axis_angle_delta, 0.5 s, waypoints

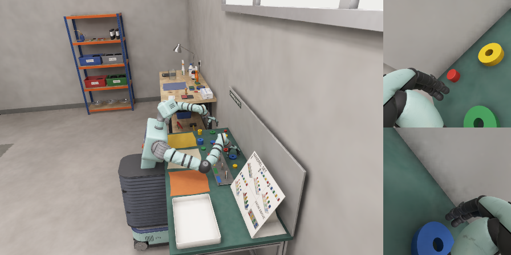R 658 -95 24, -1 0 -100, 99 15 -1, 76, tips 13 -5 104, 18 84 105, 3 84 105. L 582 345 74, 0 0 -100, -100 -10 0, 72, tips 13 3 105, 18 -82 105, 4 -81 105. Base. Camera 189 -1733 1131, 8 89 -45, 99 -12 -4

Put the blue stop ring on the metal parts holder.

right position: 0.0 0.0 -1.5; rotation: 0.12 -0.66 0.74 0.7; gripper: 7.7; thumb: 0.0 0.0 0.1; index: 0.0 0.0 0.0; middle: 0.0 0.0 0.0
left position: 0.0 0.0 0.0; gripper: 7.2; thumb: 0.0 -0.1 0.0; index: 0.0 0.0 0.0; middle: 0.0 -0.1 -0.1
base: 0.0 0.0 0.0
